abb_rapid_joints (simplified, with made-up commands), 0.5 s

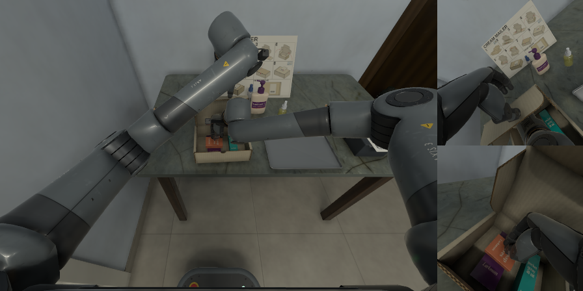R joints 81 43 -100 95 51 -38 83, 622 17 802, -10 18 -98, 97 24 -6, 0, tips 17 39 121, 24 50 125, 6 47 122, -13 48 118. L joints 65 12 -39 81 25 -96 52, 663 -38 997, -1 0 -100, -100 1 1, 46, tips 17 -17 123, 27 -80 125, 6 -80 124, -16 -81 121. Torso joints 582. Base. Head 0 50. Camera 122 0 1333, 65 0 -76, 0 -100 0
T_ROB_R: MoveAbsJ [81.2,42.6,-99.6,94.9,51.4,-38.3,83.3], v10, fine, tool0;
T_ROB_R: g_MoveTo 0.0;
T_ROB_R: Set_thumb [16.5,39.2,121.1];
T_ROB_R: Set_index [23.8,50.5,124.6];
T_ROB_R: Set_middle [5.6,47.3,121.7];
T_ROB_R: Set_ring [-12.7,47.5,118.1];
T_ROB_L: MoveAbsJ [64.7,12.3,-38.6,81.1,24.5,-96.0,52.3], v10, fine, tool0;
T_ROB_L: g_MoveTo 45.8;
T_ROB_L: Set_thumb [17.1,-17.4,123.3];
T_ROB_L: Set_index [26.5,-79.7,124.6];
T_ROB_L: Set_middle [5.6,-79.7,124.1];
T_ROB_L: Set_ring [-15.6,-80.7,120.8];
Set_torso [581.7];
Set_base [0.0,0.0,0.0];
Set_head [0.1,49.9];

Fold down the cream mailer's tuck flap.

T_ROB_R: MoveAbsJ [79.9,41.5,-100.3,93.0,53.2,-36.8,82.1], v30, fine, tool0;
T_ROB_R: Set_thumb [16.2,40.0,120.8];
T_ROB_R: Set_index [23.8,51.9,124.4];
T_ROB_R: Set_middle [5.6,53.9,125.5];
T_ROB_R: Set_ring [-13.5,52.0,121.2];
T_ROB_L: MoveAbsJ [72.6,11.1,-42.5,62.9,42.2,-95.3,49.5], v150, fine, tool0;
T_ROB_L: g_MoveTo 54.0;
T_ROB_L: Set_thumb [17.1,-8.8,123.2];
T_ROB_L: Set_index [26.5,-79.9,124.6];
T_ROB_L: Set_middle [5.6,-80.3,123.9];
T_ROB_L: Set_ring [-15.8,-80.1,120.8];
Set_head [0.1,49.8];
